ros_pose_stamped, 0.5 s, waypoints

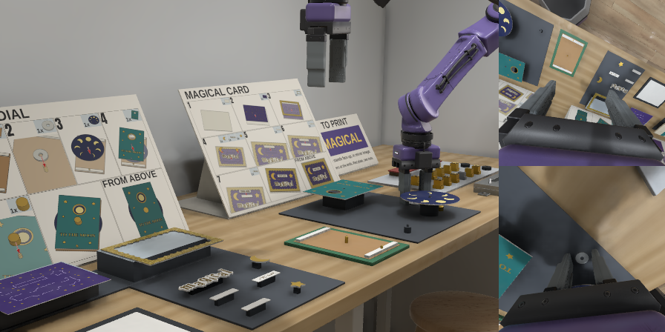R 423 -186 13, 0 0 -100, -77 -64 0, 37. L 483 250 314, 0 0 -100, 0 100 0, 94. Camera 62 1436 411, 42 -88 -20, -90 -43 0
right_pose: {position: {x: 0.4228, y: -0.1865, z: 0.0129}, orientation: {x: 0.906, y: -0.423, z: -0.001, w: 0.000}}
right_gripper: {position: 0.0370}
left_pose: {position: {x: 0.4830, y: 0.2501, z: 0.3144}, orientation: {x: 0.000, y: -1.000, z: 0.000, w: 0.000}}
left_gripper: {position: 0.0940}

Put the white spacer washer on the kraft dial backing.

right_pose: {position: {x: 0.4226, y: -0.1866, z: 0.0109}, orientation: {x: 0.906, y: -0.423, z: 0.000, w: -0.001}}
right_gripper: {position: 0.0147}
left_pose: {position: {x: 0.4827, y: 0.2503, z: 0.3147}, orientation: {x: 0.000, y: -1.000, z: 0.000, w: 0.000}}
